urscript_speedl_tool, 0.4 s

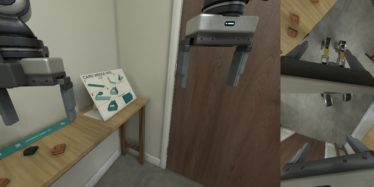R 152 54 243, 0 100 0, -99 0 -10, 110. L -212 124 208, 0 100 0, 99 0 10, 110. Base. Camera 373, 0 32 95, 100 0 0

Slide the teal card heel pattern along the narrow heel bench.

speedl(in_tool([0.000, 0.000, 0.000, 0.00, 0.00, 0.00]), a=5) # right
rq_move(0) # right
speedl(in_tool([0.000, 0.002, -0.001, 0.00, 0.00, 0.00]), a=5) # left
rq_move(0) # left
set_base([0.250, -0.011, -0.232])
